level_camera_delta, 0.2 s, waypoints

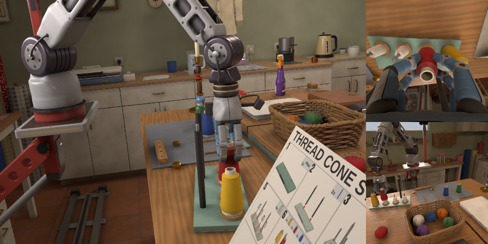R 90 317 801, 0 100 -1, 2 -1 -100, 22, tips 18 -19 146, 18 19 147, -18 20 146, -18 -20 146. Base. Camera 458, -2 27 96, 100 8 0

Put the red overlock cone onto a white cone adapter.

R500532500500500500485t500512495i501482493m501485494r501517493 B500500500
